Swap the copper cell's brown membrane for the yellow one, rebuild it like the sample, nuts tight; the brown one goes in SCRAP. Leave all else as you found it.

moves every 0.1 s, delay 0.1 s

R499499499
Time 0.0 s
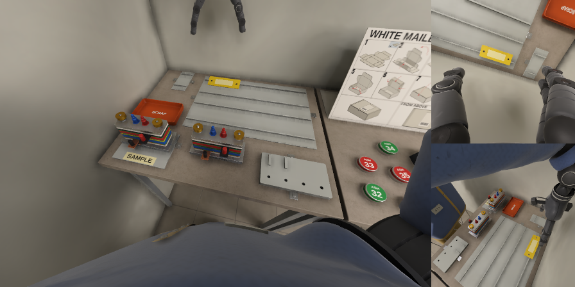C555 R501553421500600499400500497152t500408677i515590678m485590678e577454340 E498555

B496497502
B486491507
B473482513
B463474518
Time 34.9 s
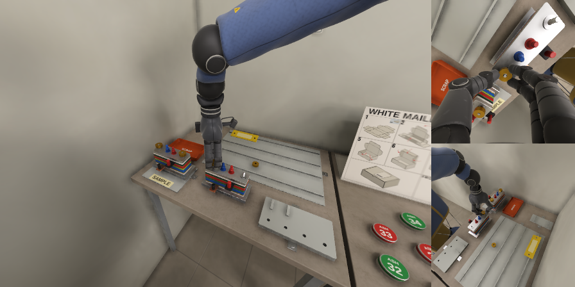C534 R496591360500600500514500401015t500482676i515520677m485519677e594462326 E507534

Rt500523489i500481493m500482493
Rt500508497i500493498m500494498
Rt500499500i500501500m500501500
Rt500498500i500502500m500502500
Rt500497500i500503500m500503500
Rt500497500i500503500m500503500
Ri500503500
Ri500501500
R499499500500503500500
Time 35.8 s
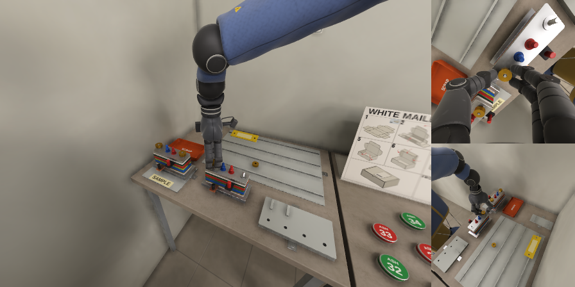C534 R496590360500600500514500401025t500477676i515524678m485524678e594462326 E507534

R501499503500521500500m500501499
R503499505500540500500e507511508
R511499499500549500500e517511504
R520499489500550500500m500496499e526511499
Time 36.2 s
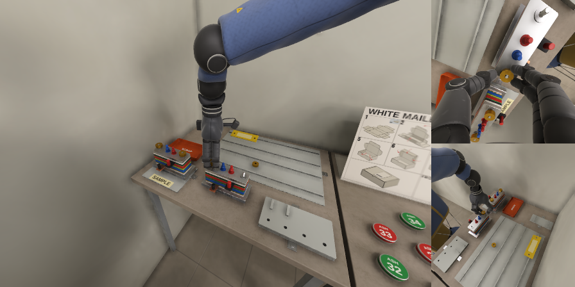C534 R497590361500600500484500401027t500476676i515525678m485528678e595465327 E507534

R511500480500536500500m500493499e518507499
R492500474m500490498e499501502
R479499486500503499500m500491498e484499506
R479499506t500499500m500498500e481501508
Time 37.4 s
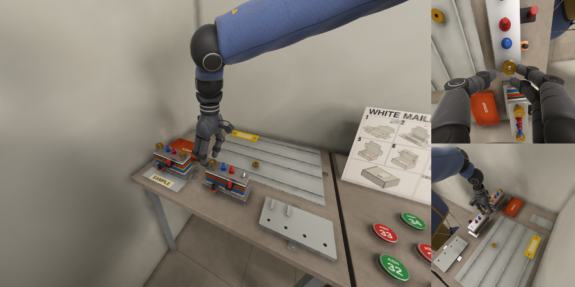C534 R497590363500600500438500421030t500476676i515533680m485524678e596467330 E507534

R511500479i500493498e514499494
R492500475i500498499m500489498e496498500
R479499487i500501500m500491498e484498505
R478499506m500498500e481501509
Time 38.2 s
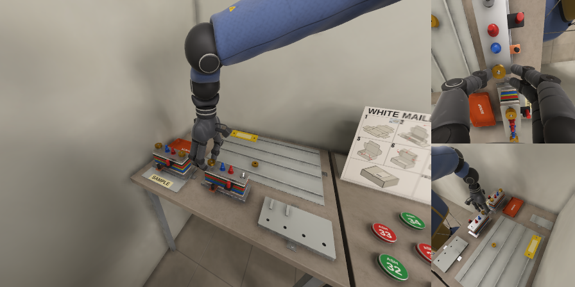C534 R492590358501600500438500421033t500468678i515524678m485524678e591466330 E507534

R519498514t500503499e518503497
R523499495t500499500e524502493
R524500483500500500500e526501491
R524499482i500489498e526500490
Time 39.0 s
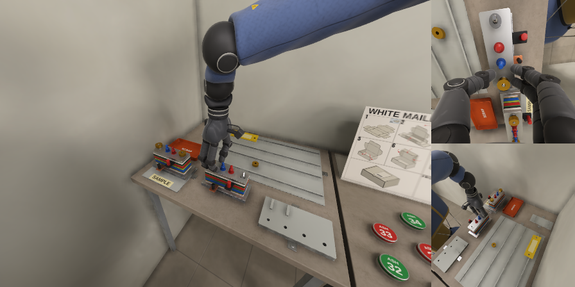C534 R500590354500600500438500421028t500474676i515523678m485526678e600466327 E507534

R478499516
R473500514t500506499
R484500516t500508498m500501500
R504499522t500509498
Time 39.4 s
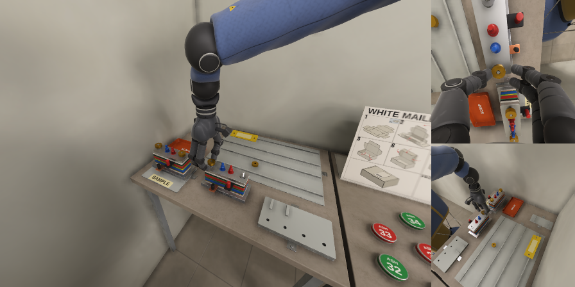C534 R491590358501600499438500422034t500468678i515525678m485524678e591466330 E507534

R519498514t500504499e517502496
R523499495t500500501
R524500483t500498501i500492499
R524500482i500489498
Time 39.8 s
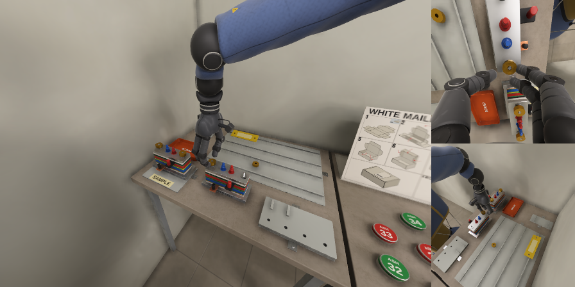C534 R497590363500600499438499421031t500476676i515534680m485525678e596467329 E507534

R511499479i500493498
R491500475i500498500m500489499e495496499
R479499486i500501501m500491499
R478499506i500502501m500498500
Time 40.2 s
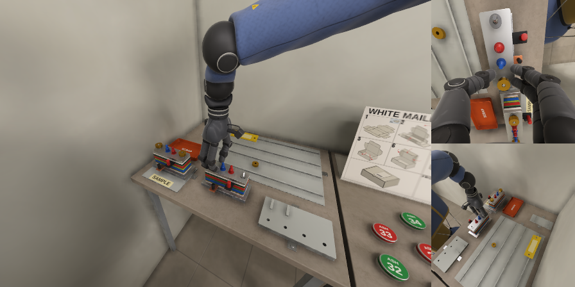C534 R500590354500600500438500421028t500474677i515523677m485527678e600466327 E507534

R478499516i500501500
R473500514t500506499
R484499516t500508498e486502507
R504498522t500509498m500501500e502502501
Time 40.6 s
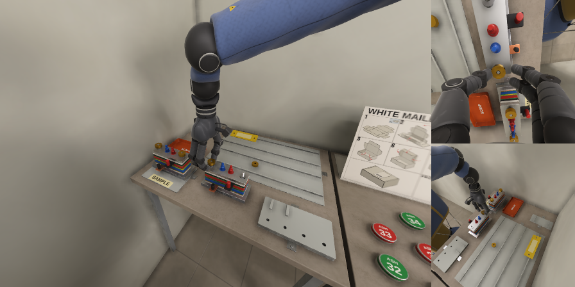C534 R491590358501600499438500422034t500468678i515525678m485524678e591467330 E507534

R519498514t500504499
R523499495t500499500
R524500484i500493499
R524500482i500489498
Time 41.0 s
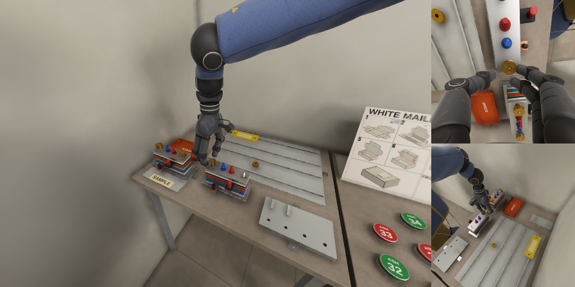C534 R497590363500600499438499421031t500475676i515534680m485525678e596467329 E507534

R511500478i500492498e513498492
R492500474i500498499m500489498e495496498
R479499487i500501500m500492498e483497505
R478499507m500498499
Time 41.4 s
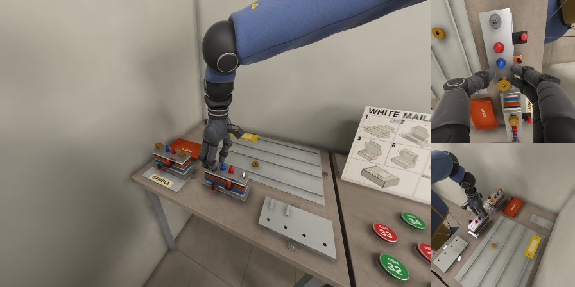C534 R500590354500600500438500421028t500474677i515523678m485526679e600466326 E507534

R478499516
R473500513t500506499
R484500515t500508498
R504499522t500509498e503503502
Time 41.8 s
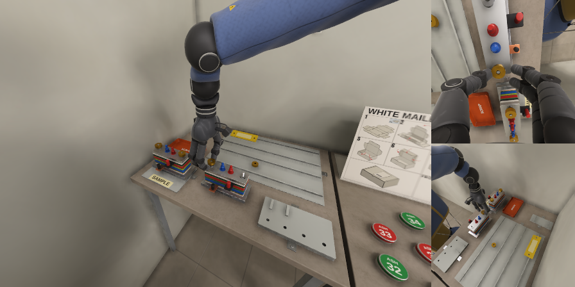C534 R491590358501600499438500422034t500468678i515524678m485524678e591466330 E507534

R519498514t500504499
R523498495t500500501
R524499484t500498501i500493499
R524499482i500489498
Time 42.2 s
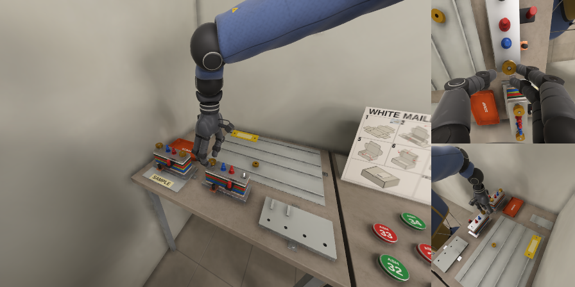C534 R496590363500600499438499421031t500475676i515533680m485524678e596467329 E507534

R511500479t500499500e513498492
R492500475i500499500m500490499e496496498
R479499486i500501500m500492499
R479499506m500498500
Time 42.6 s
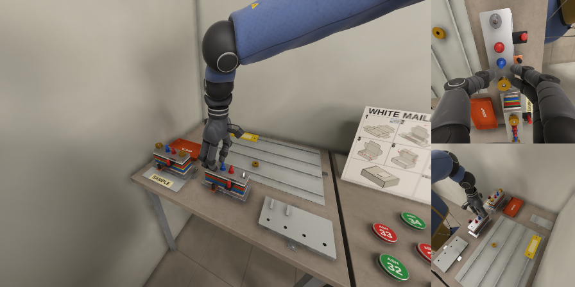C534 R500589354500600500438500421028t500474677i515523678m485526678e600466326 E507534

R489500517
R498500515t500506499m500501500
R503499508t500506499
Rt500503499m500501500
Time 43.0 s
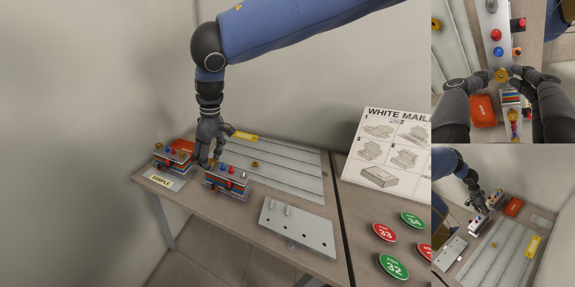C534 R496590358501600499438500421029t500472677i515525678m485524678e596466329 E507534

Rt500500499
Rt500499500
hold
R500500503
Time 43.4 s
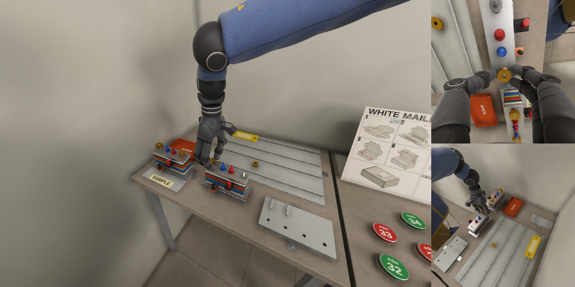C534 R497589359500600499438500421028t500474676i515525678m485525678e597466329 E507534

R503500506
R510499501
R518499492501500500500e519499491
R511499481m500495499e513497492
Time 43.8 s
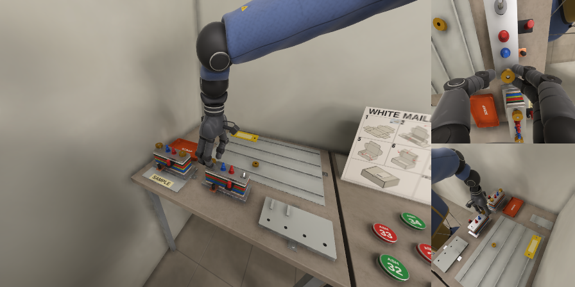C534 R500589360500600499438500421032t500474677i515526678m485531679e598467328 E507534

R493499474m500490498e497497498
R480500487m500492498e484499505
R478500507m500498500e481501509
R477499516e480503511
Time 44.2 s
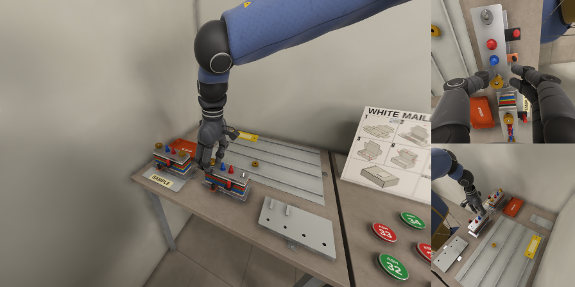C534 R497589354501600500438501421032t500470677i515525678m485524678e598465327 E507534

R473500514t500506499m500501501e477504512
R485500516t500508498m500501500e487504508
R505499522t500508498e503505503
R520498514t500502499e517504498
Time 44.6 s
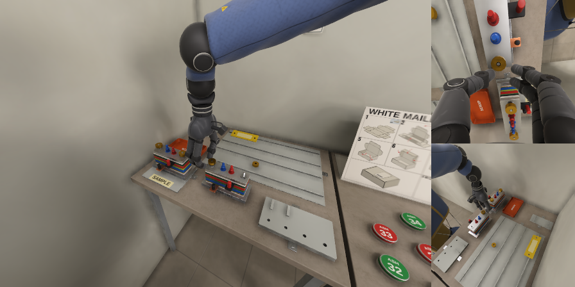C534 R491590362501600500439501421028t500474677i515525678m485525678e590466330 E507534

R522499495t500499500e522502494
R514500486e515500494
R502500487i500489498
R495500492i500491498
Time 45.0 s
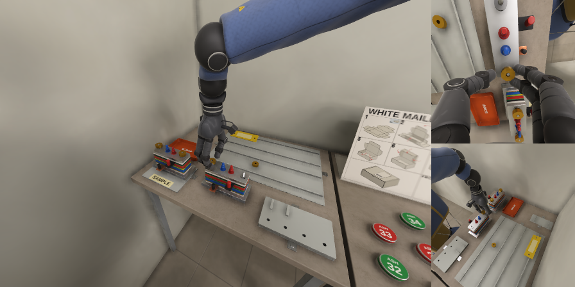C534 R497589361500600500438500421030t500474676i515529679m485526678e596466328 E507534

Ri500495499
Ri500500499
Ri500502500
hold
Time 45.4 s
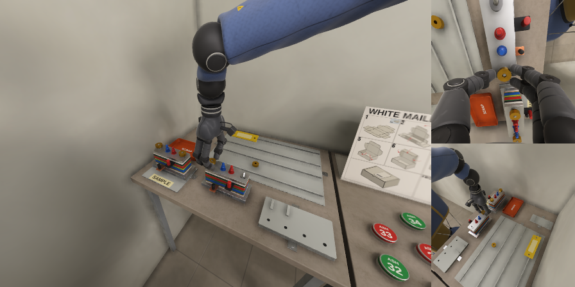C534 R497590359500600500438500421028t500474676i515523677m485525678e596466328 E507534

R499498499t500503500i500497501m500496500
Rt500510501i500490501m500489500
R500497499t500503500i500498500m500498500
Rt500506498i500496498m500496498
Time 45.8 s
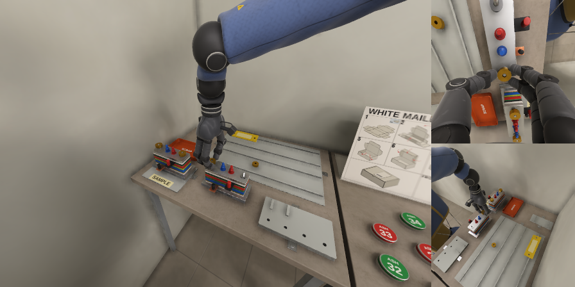C534 R497589359500600500438500421020t500478677i515521679m485520678e596466328 E507534

Rt500509495i500493496m500494497
Rt500510495i500491496m500493497
R499499499500499500500t500507498i500492498m500494499
R499498499500492500500
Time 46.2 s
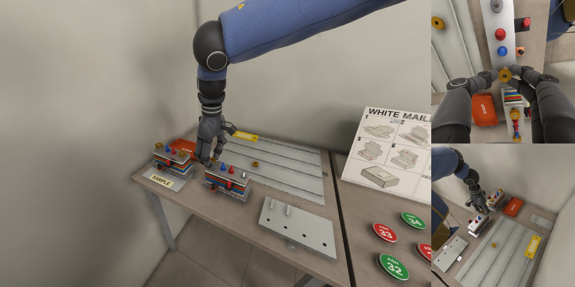C534 R497589359500600500439500421018t500480675i515521678m485520677e596466328 E507534

R499497499500485500500
R498496499500481500500
R498496499500482499500t500508497m500494498e497495497
R499498499500489499500t500510496i500491497m500493497e497496498
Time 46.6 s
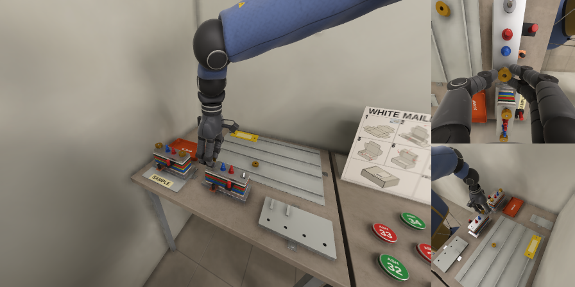C534 R497588359500600500457500410018t500479676i515521678m485519678e596465327 E507534

R499499499500496500500t500511496i500490497m500492497
R499499500t500509497i500492498m500494498
Rt500507498i500494498m500495499
hold
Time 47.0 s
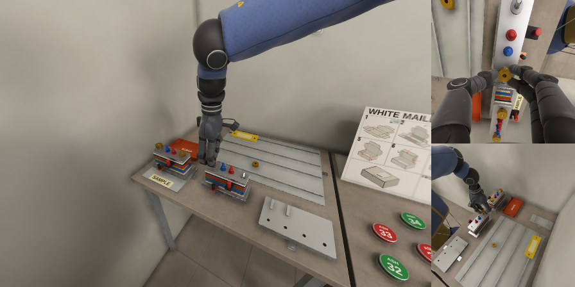C534 R497588360500600500463500407018t500479676i515521678m485519678e596464327 E507534

Rm500495498
R499495499
R499489499
R499482499
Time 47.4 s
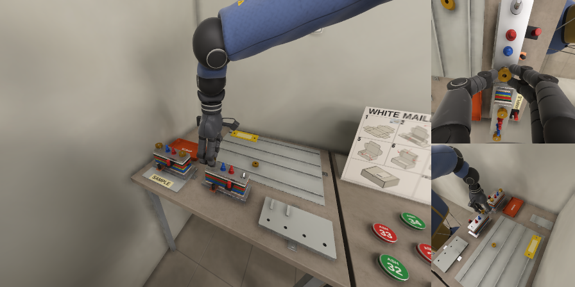C534 R497587359500600500463500407018t500479676i515521678m485519678e596464326 E507534

R499477499
R501476499500498500500t500509496i500492497m500494498e502489487
R506480501500494499500t500510496m500493498
R514489502500488499500t500511496i500491497
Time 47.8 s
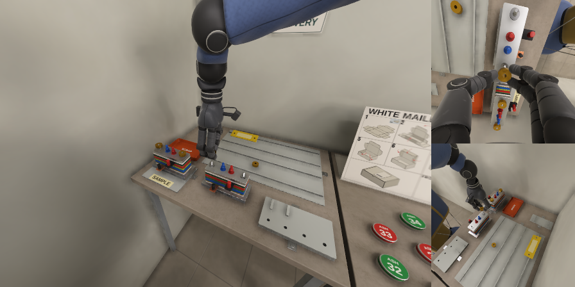C534 R497578360500600500465500406018t500479676i515521678m485519677e597460322 E507534

R522501505500480500500m500492497
R532510507500473500500
R540515508500466500500e527503490
R544517508500461499500e528503488
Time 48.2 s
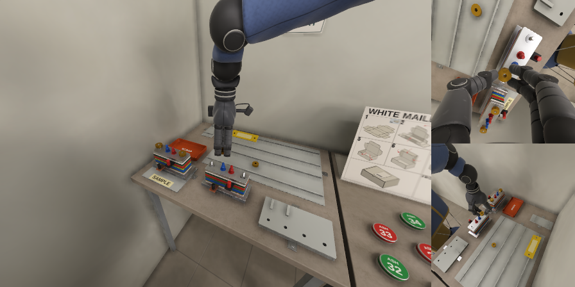C534 R509580362500600500497500400018t500480676i515521678m485519677e603459318 E507534

R546517508501460499500e529505488
R546518509501460499500e529506489
R547518510500459499500e527506489
R546517510500459499500e526507489
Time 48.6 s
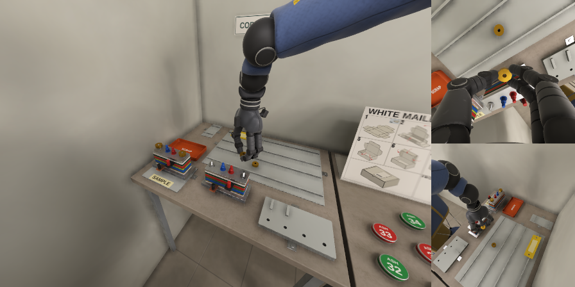C534 R528588366500600500553500415018t500480676i515521678m485519677e615460313 E507534

R545517509501460499500e525507488
R544516508501461499500e529514492
R543516508501462499500e540531500
R538517508500467499500e540537505
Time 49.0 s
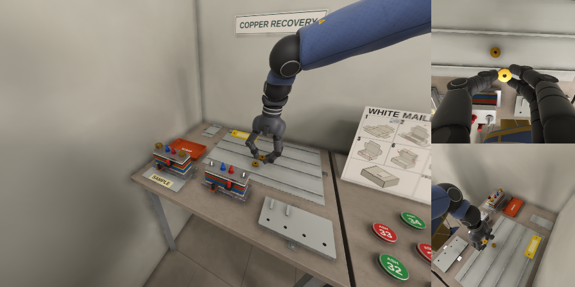C534 R548596371500600500591500458018t500480676i515521678m485519677e627464308 E507534

R528519506500476499500e529532507
R516521503500485499500e520529510
R505523500500492499500e514528513
R501522500t500509497i500492497m500494498
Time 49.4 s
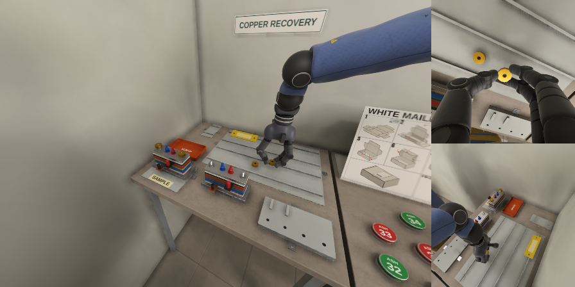C534 R558605373500600499599500489018t500480676i515521678m485519677e639478310 E507534

R499516500t500507498i500493498m500496499
R499510499
R499506499
R499504499
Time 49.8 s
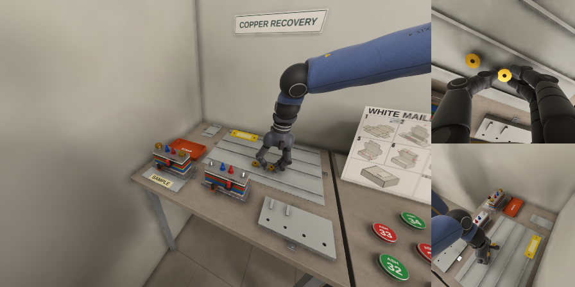C534 R559612373501600499599499490018t500479676i515521678m485519678e641484314 E507534

R499501499501500500500
hold
hold
Rt500504499i500496499m500497499
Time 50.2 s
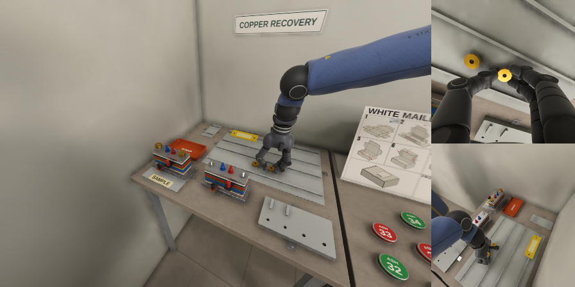C534 R559612373500600500599500490018t500479676i515521678m485520678e641485315 E507534

Rt500501500i500499500m500499500
R499498499t500499500i500501500m500501500
R499496499t500497500i500503500m500503500
R499490500t500496500i500504500m500504500
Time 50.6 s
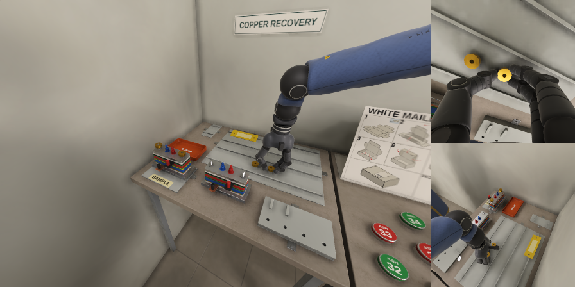C534 R559612373500600500599500490021t500478677i515522678m485521678e641484314 E507534

R498482500t500493500i500507500m500508500
R498473499t500485500i500514500m500515500
R498467499t500480500i500520500m500521500e499485488
R496461498500498500500i500516500e497481486
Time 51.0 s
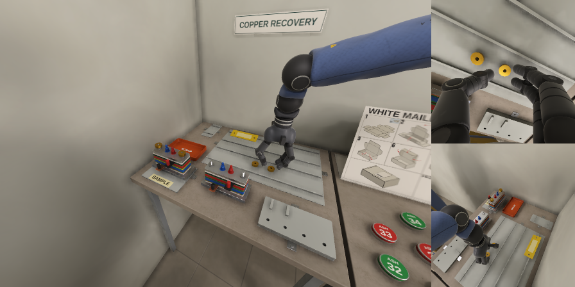C534 R558604373500600500599500490042t500467677i515532678m485531678e641482312 E507534

R491458496500494500500e494479486
R480464491499487500500t500496500e488480491
R468473486499479499500
R457481481500471499500
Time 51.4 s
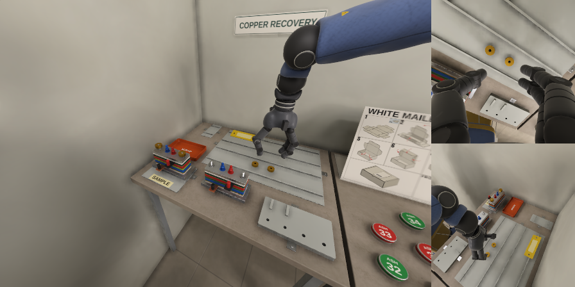C534 R553589371500600500600500503067t500454677i515545678m485545678e638473306 E507534

R451485478500467500500
R449487477500465500500e471483507
R449488477499464500500e468483508
R448488477499465501500e469484507
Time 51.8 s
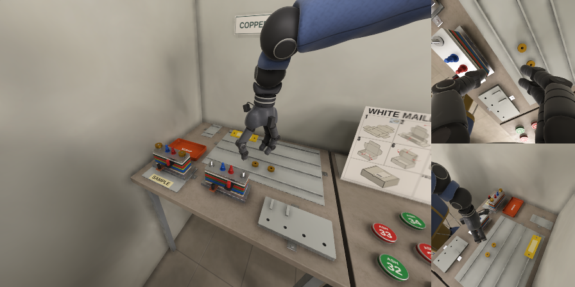C534 R533583362501600501587499550068t500454677i515545678m485545678e626464308 E507534

R451489477499467501500
R458492481500471501500
R467497485500477501500
R479508490499486501500
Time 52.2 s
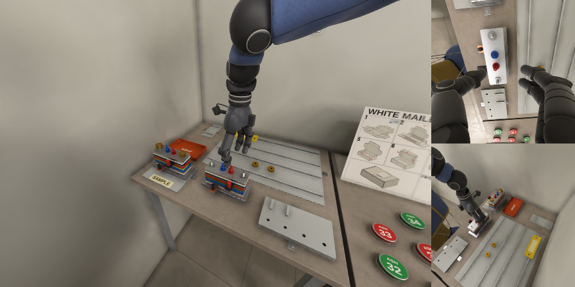C534 R515580353501600501556499583068t500454677i515545678m485545678e612457311 E507534

R488518494499493500500
R495520498500497500500
R498516499e500508508
R499509498e502505504
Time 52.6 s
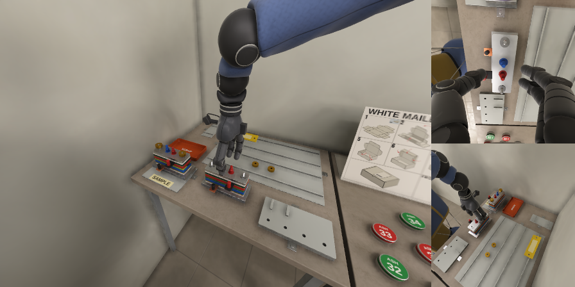C534 R510586351501600500547500588068t500454677i515545678m485545678e607459316 E507534

Re502503502
hold
hold
R499507500
R499516500
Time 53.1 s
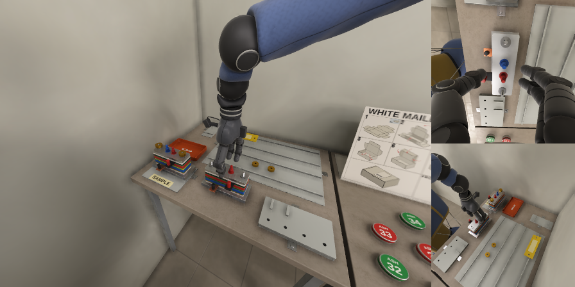C534 R510588351500600500547500588068t500454677i515545678m485545678e607460317 E507534

R499520500
R499520500500500501500
R499520499e500511511
R499521499
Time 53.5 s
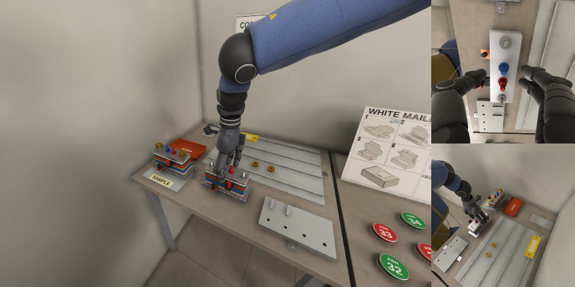C534 R510596351500600500547500588068t500454677i515545678m485545678e607464322 E507534

R499518498
R499514499
R499507499
hold
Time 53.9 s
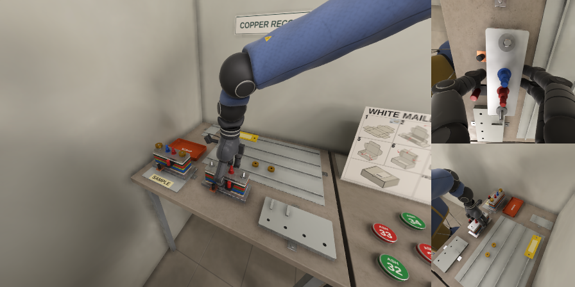C534 R510604351500600500547500588068t500454677i515545678m485545678e606468326 E507534

hold
hold
R500498500500501500500
hold
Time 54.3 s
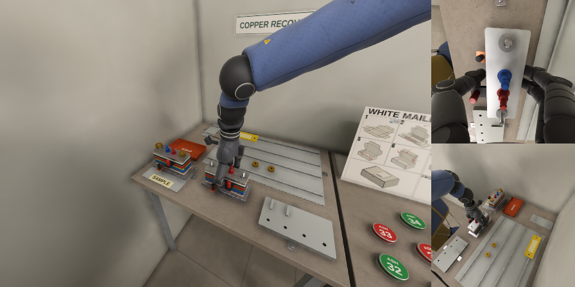C534 R510605351500600500547500588068t500454677i515545678m485545678e606468326 E507534

hold
hold
Rt500505500i500495500m500495500
hold
Rt500505500i500495500m500495500
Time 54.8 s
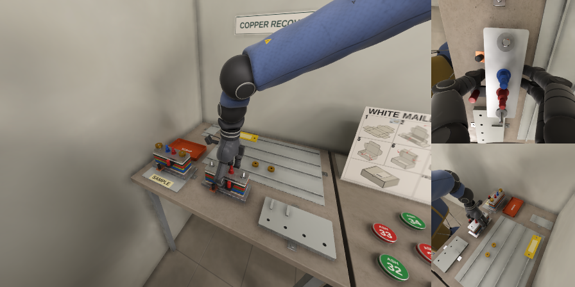C534 R510604351499600500547500588064t500456677i515543678m485543678e606468326 E507534

Rt500505500i500495500m500495500
Rt500505500i500494500m500495500
Rt500505500m500495500
Rt500501500i500494500m500499500
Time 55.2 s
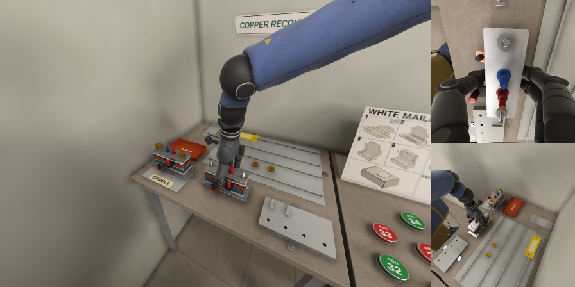C534 R510604351499600500547500588053t500461677i515537679m485537678e606468326 E507534

Rt500507498i500495498m500495499
Rt500515496i500489497m500489498
Rt500521494i500485496m500485496
R499497499
R499493499t500520494i500484496m500484496
R499489499
R499486499t500520495
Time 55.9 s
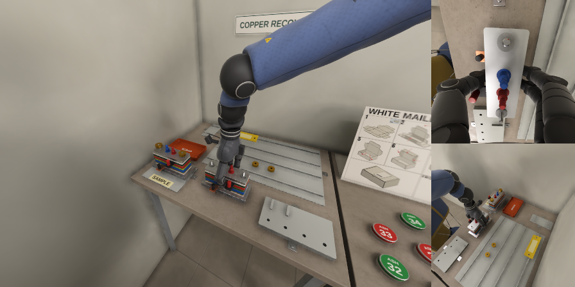C534 R510603351499600500547500588050t500463676i515536678m485536678e606468326 E507534

R499484499
R498480499
R498480499
R499483499e500492491
